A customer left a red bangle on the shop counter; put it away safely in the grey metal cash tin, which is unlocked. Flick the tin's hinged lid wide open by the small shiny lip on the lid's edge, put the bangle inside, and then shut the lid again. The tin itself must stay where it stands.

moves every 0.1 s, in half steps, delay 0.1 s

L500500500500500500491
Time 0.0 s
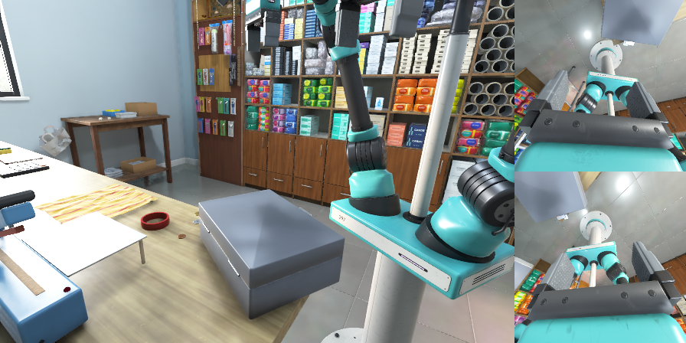C517 R505476439500600501458499591094 L544483358500600499458501591094

L499506502498502499500
L499512506496506500500
L499524513491512500500
L496536518487518499500
L494548524483522499500
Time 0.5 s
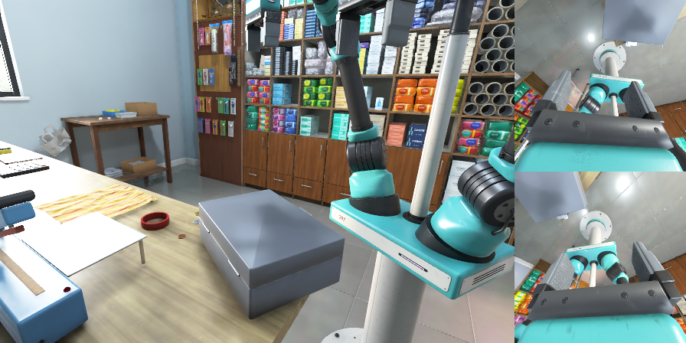C517 R505476439500600501458499591094 L544489360501600493466507594085

L493554525482526501500
L494558528480528500500
L492560527478528499500
L492560527478528499500
L492560527480528500500
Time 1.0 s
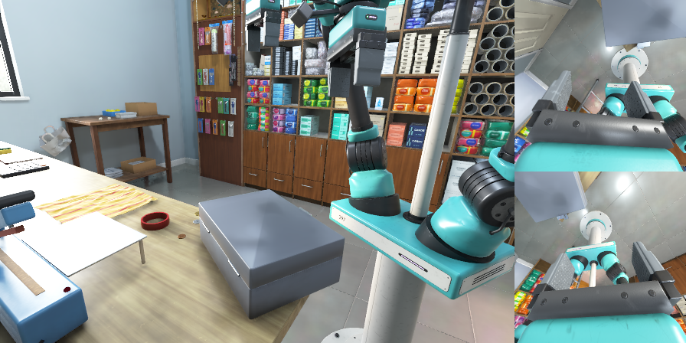C517 R505476439500600501458499591094 L542504368497597474491525596085

L491560529480530500500
L491560529478530499500
L492560527478528499500
L490560526480528500500
L490560526481528498500
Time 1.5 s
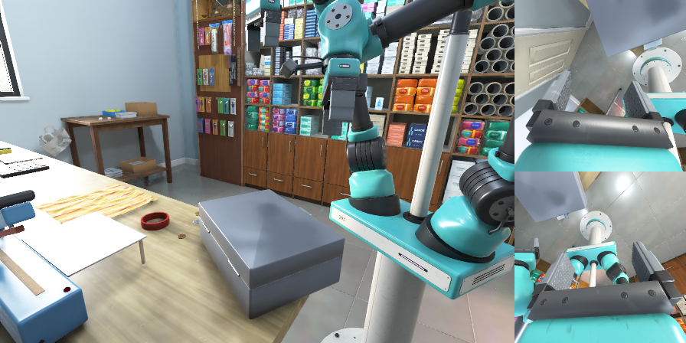C517 R505476439500600501458499591094 L539521375489590457518544588085

L490560526479528497500
L491560524478528499500
L491560524480528500500
L489560524480528500500
L488562525480530500500
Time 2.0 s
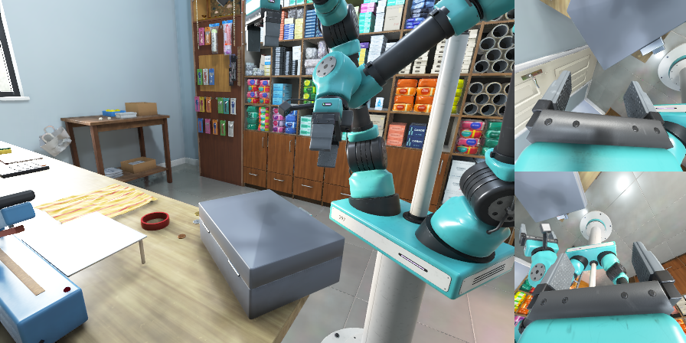C517 R505476439500600501458499591094 L536538382477580445540559570085

L489562524480530500500
L490562522478528499500
L488562521478528499500
L487562518480530500500
L489560515483526499500
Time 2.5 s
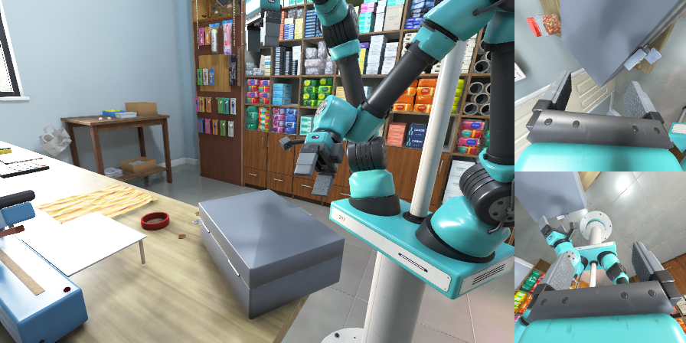C517 R505476439500600501458499591094 L533555388462569438557570543085

L490560513487518499500
L491552509494510499500
L494536504497504501500
L496522498
L498510499
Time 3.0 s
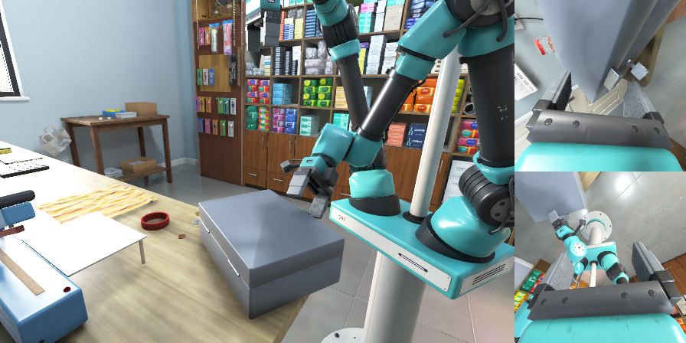C517 R505476439500600501458499591094 L531567390457565438561572533085

L500504500
hold
L500500500
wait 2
L492500499
L480502495
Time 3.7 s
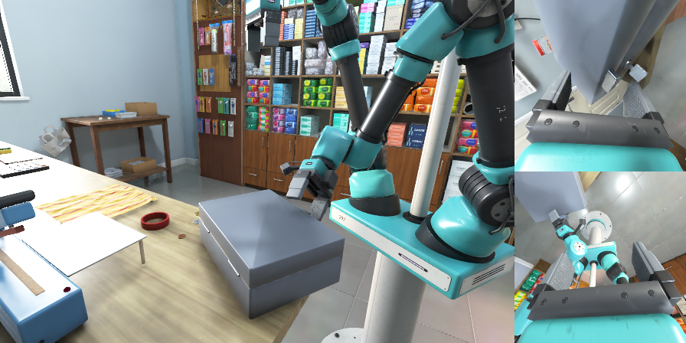C517 R505476439500600501458499591094 L530567390457565438561572533085

R495506498 L474500490
R486516496 L471496487
R475530493 L478488490
R463544490 L490480498
R449560486 L496472498
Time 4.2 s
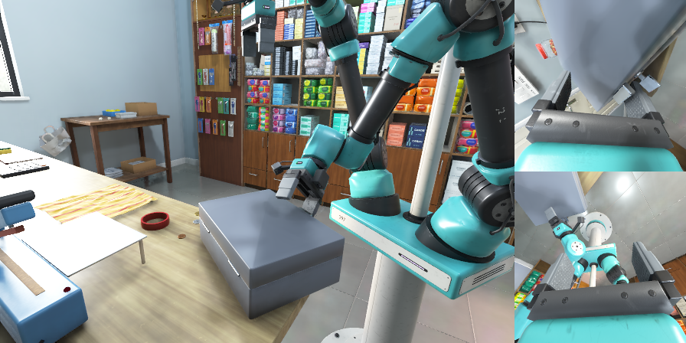C517 R500482437500600501458499591094 L524565388457565438561572533085

R442570482 L496466498500500500500
R438576481 L495458498
R438576483 L493448497
R438578483 L485436493
R438578483 L478426490
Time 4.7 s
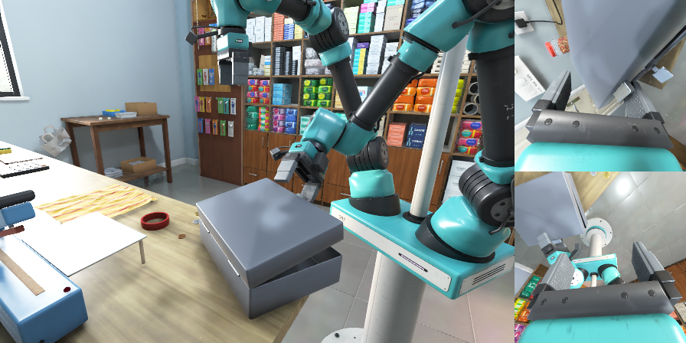C517 R483503432500600501458499591094 L522553387457565438561572533085

R438576481 L470422484501500498500
R438578481 L463426481504500495500
R439580483 L457432478505500494500
R439580483 L452434476504500491500
R440580482 L446440473505500489500
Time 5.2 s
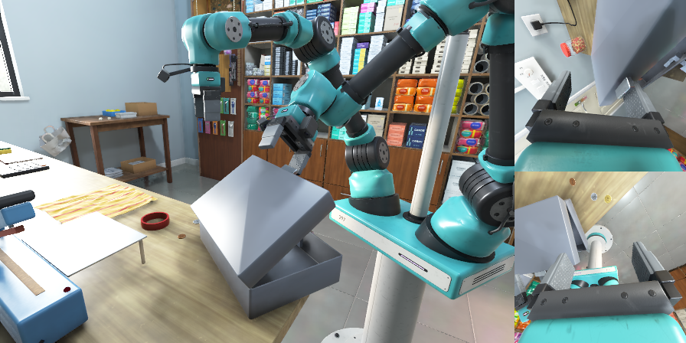C517 R467524427500600501458499591094 L512533381460569440565567535085

R440580482 L441448471507500490500
R443580485 L437454469506500492500
R444580483 L435458468504500491500
R444582483 L433464468504500491500
R444584483 L430470466504500491500
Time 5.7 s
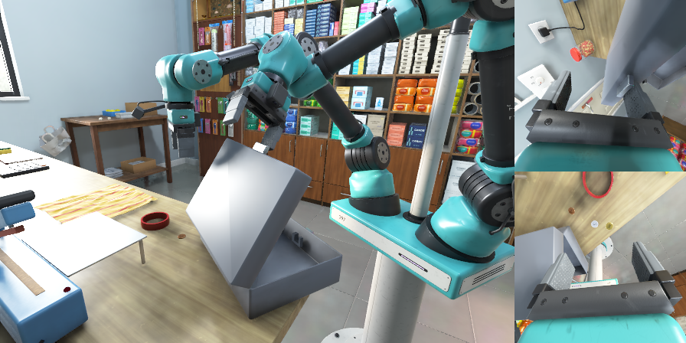C517 R451547421500600501458500591094 L495520372468576444571559538085

R445586486 L430478466504500491500
R448586485 L433484468504500491500
R452588485 L438492467504500491500
R456588486499500502500 L443496472503500493500
R461584489 L444500473503500493500
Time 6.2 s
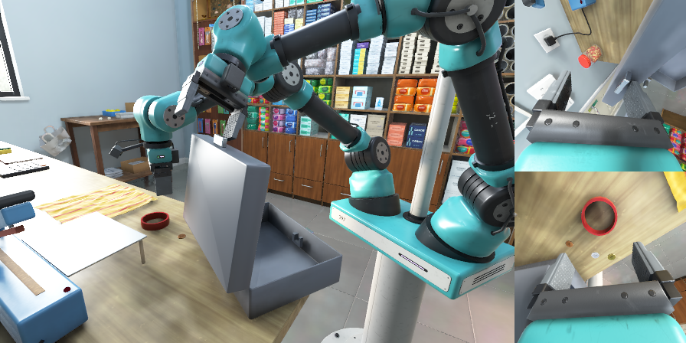C517 R437571417500600500458500591094 L477516363475581447576550541085

R468574492 L447502472504500495500
R479558493 L461486469502500496500
R488540497 L483460464
R496522500 L504444458500500500500
R498510499 L518440455
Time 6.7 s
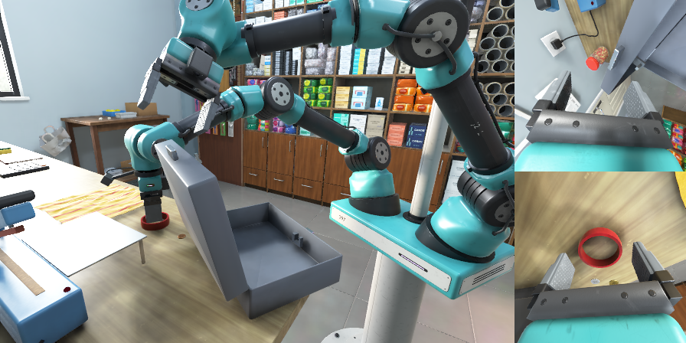C517 R432585416500600500458500591094 L470510353478583449578547542085

L523448464
L517466477
R500500500 L510480487
hold
hold
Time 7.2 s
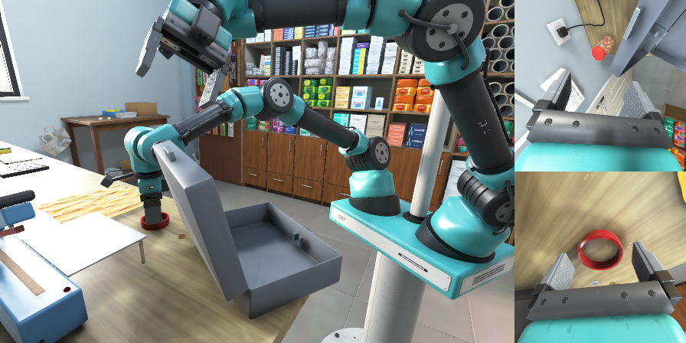C517 R432585415500600500458500591094 L474501347478583449578547542085

R500502500500500500493
R502512501 L500500500
R504524502
R504528500
R503526499
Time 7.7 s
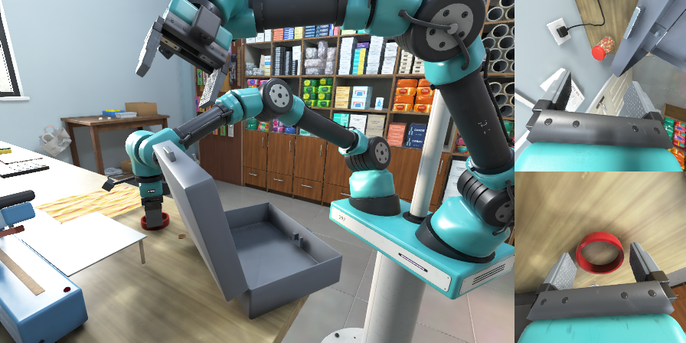C517 R432589416500600500458500591087 L474501347478583449578547542085

R503516499
R500506500
hold
R500500500
R500500500500500500497
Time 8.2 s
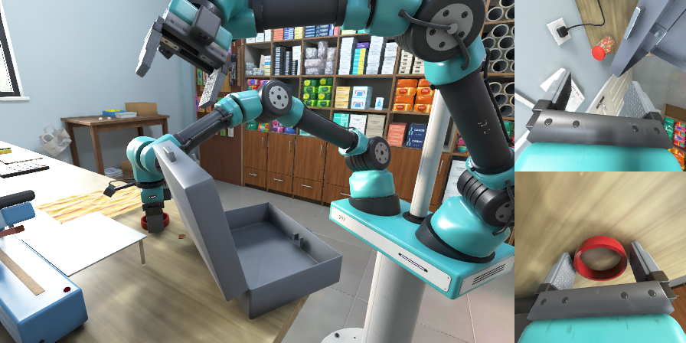C517 R432592416500600500458500591087 L474501347478583449578547542085

R500500500
R500500500500500500497
hold
R500500500500500500497
hold
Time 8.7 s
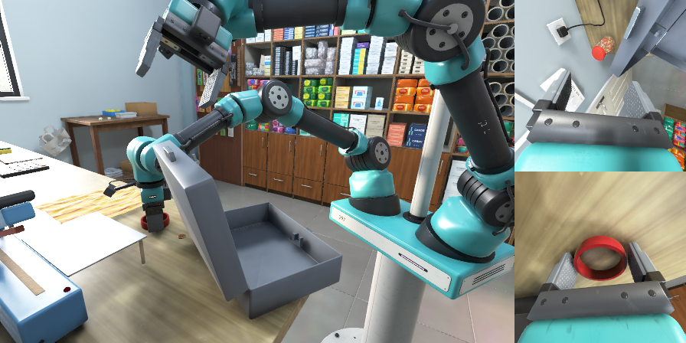C517 R432592416500600500458500591079 L474501347478583449578547542085

R500500500500500500497
hold
R500500500500500500497
hold
R500500500500500500497
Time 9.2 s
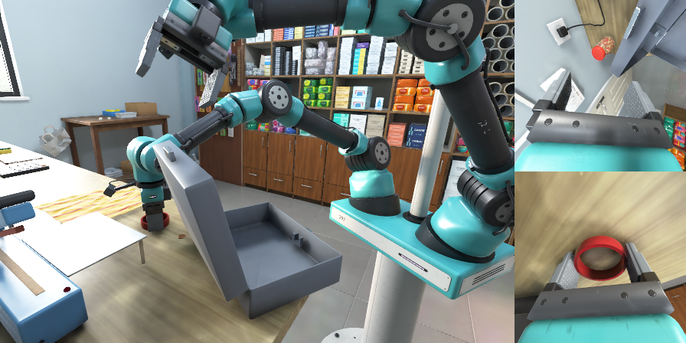C517 R432592416500600500458500591073 L474501347478583449578547542085

hold
R500496500
R500486500
R502470501
R508448501
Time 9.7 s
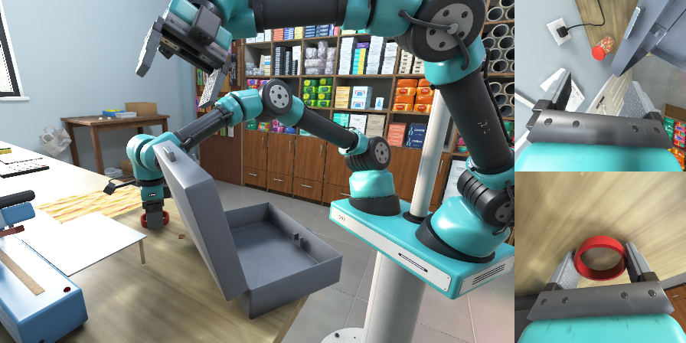C517 R433588416500600500458500591073 L474501347478583449578547542085

R520430505
R549430513
R577442520
R594460521
R601476520
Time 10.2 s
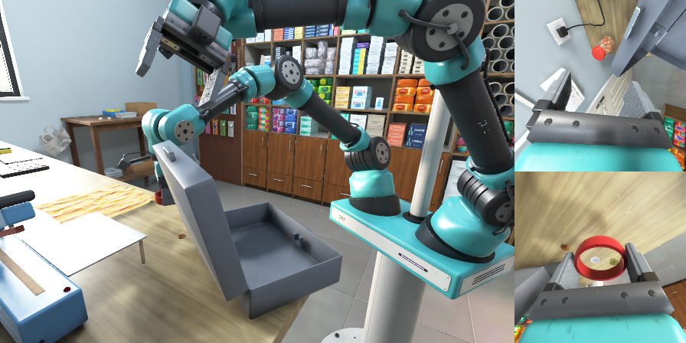C517 R448573420499600500458500591073 L474501347478583449578547542085

R605484515
R606488509
R608492503
R607496492
R604498475
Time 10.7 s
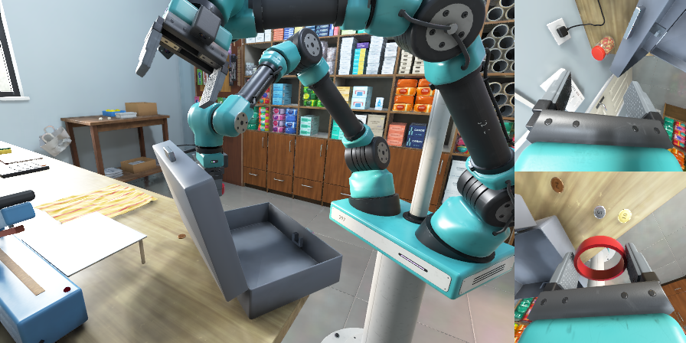C517 R477569422499600500458499591073 L474501347478583449578547542085

R597500456
R581504433499500497500
R561508418
R545516406
R529524401
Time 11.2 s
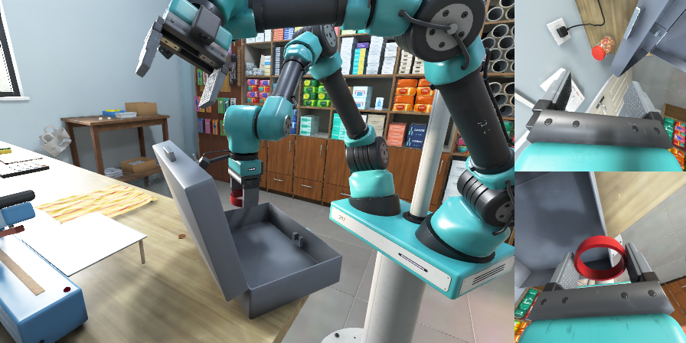C517 R498571404500600500458500591073 L474501347478583449578547542085

R516546417
R507566442
R501566470
R500556489
R499544502
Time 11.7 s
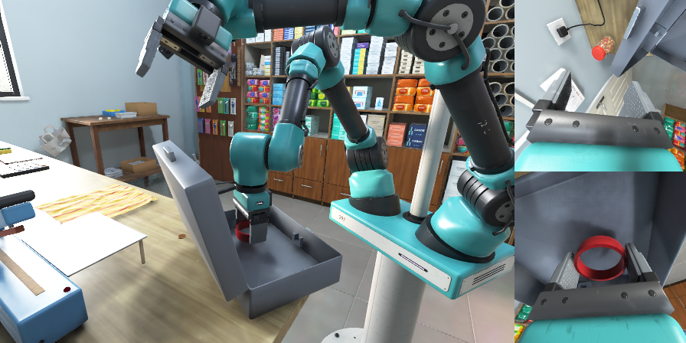C517 R500586390500600500458500591073 L474501347478583449578547542085

R499532502
R500516500
hold
R500502500
hold
R500502500500500500521
hold
